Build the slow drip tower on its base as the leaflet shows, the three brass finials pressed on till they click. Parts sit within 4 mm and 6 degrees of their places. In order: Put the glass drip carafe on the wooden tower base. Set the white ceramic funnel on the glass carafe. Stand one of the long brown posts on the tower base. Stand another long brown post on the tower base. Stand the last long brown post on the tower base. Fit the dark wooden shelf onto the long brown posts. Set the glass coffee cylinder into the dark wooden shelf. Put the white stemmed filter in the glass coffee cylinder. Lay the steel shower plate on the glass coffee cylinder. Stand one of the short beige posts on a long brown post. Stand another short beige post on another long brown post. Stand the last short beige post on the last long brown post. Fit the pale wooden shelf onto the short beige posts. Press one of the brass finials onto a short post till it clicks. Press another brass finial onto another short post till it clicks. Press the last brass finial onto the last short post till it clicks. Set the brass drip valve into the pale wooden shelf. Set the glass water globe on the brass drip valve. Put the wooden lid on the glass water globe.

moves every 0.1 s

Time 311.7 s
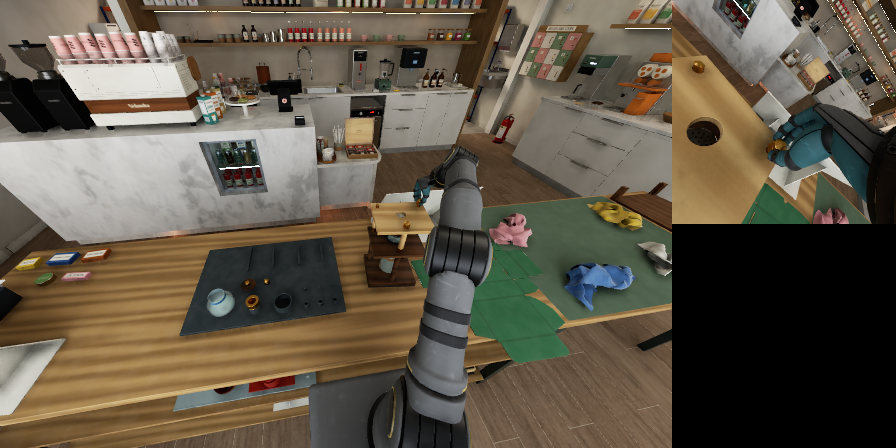C541 R571610404501600499488501599013t513527604i520552605m505552605e546567308 E491541

R500506500t501510497
R500506500
R500506500
R500505500
hold
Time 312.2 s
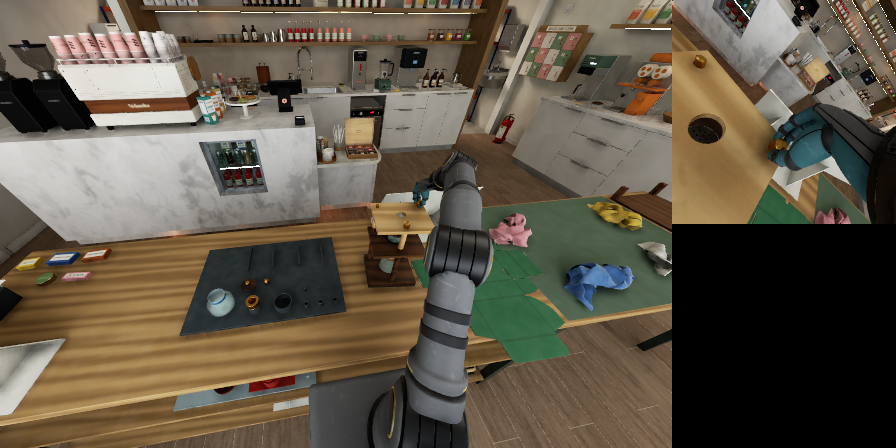C541 R571612404501600500488500599013t513527604i520551605m505552605e546567308 E491541

Rt500512496i499494498m500494497
Rt501514495m500493497
Rt501515495i499493498
Rt501516495m500492497
Rt501512496i499494498m500494498
Rt500504499i500498499m500498499
Rt500499500i500501500m500501500
Rt500499500i500501500
Rt500498500i500502500m500502500
R500501500t500498500i500503500m500502500
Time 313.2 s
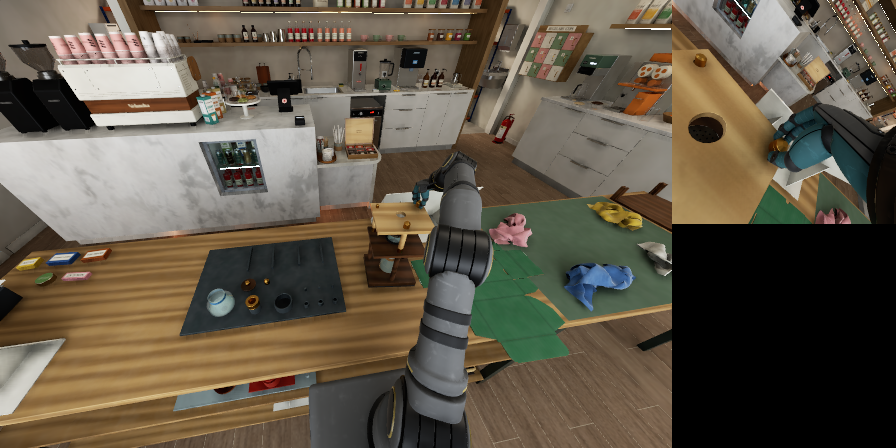C541 R571613404501600500488501599017t512525604i520553605m505554605e546567307 E491541

Rt500494500i500506500m500506500
Rt500493500i500506500m500507500
Ri500505500m500504500
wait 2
Rm500501500
Rt501500500
hold
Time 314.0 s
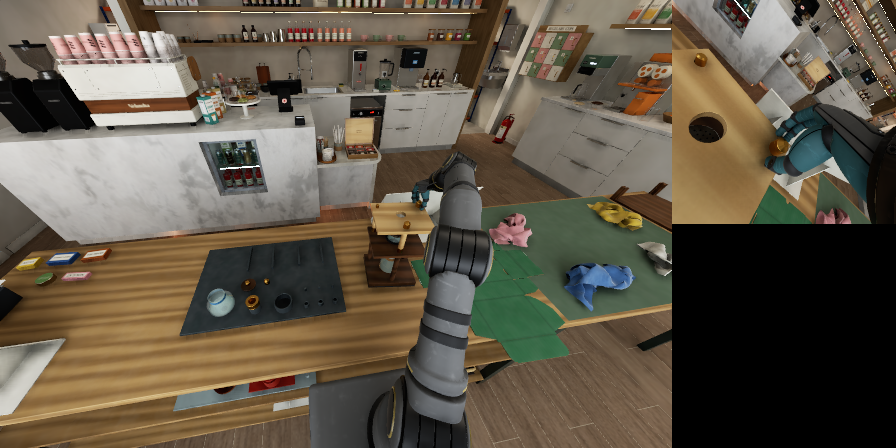C541 R571613404501600500488501599031t513518604i520561605m505561605e546567307 E491541

hold
R500490500t500498500i500502500m500502500
R499480500
R494468499500498500500
R485462497500496500500
R468467493500494500500
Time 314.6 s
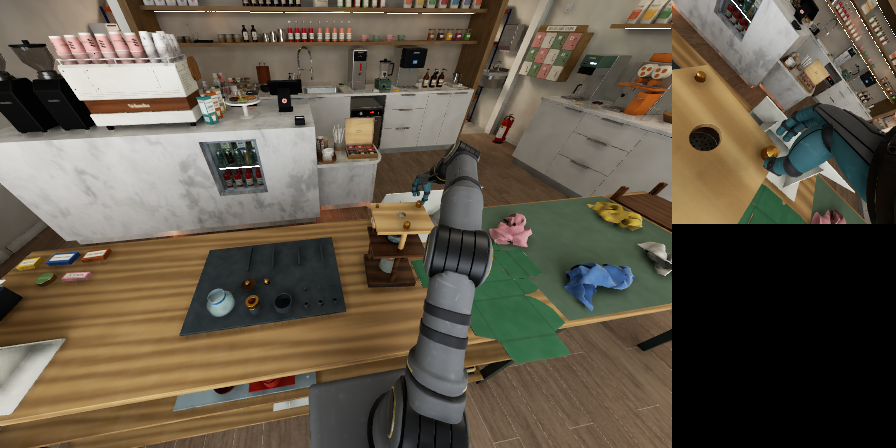C541 R570605404500600500486500599034t513516604i520563605m505563605e545567307 E491541

R452478490500493500500
R439493487500492500500e473478479
R434505486500492500500
R432514486500491500500
R433520486500491501500
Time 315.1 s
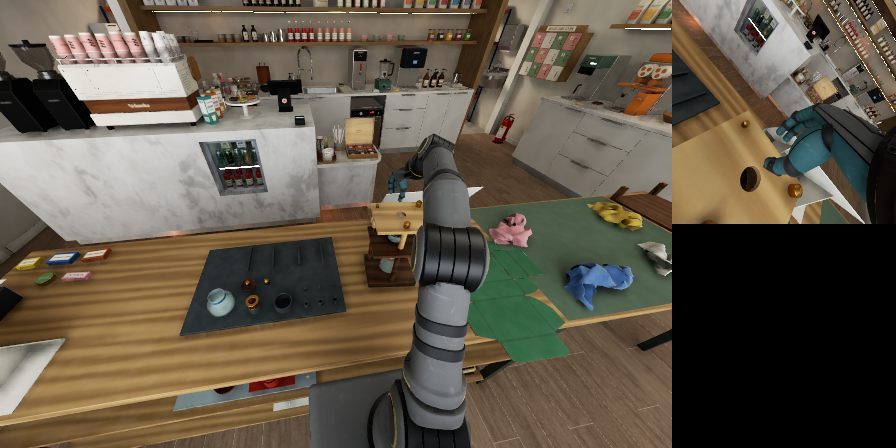C541 R546601400501600500476500597034t513516604i520563605m505563605e536559299 E491541

R434524486499490501500
R435526486499490501500
R435528486500489500500
R436530486500489500500
R436532486500489500500
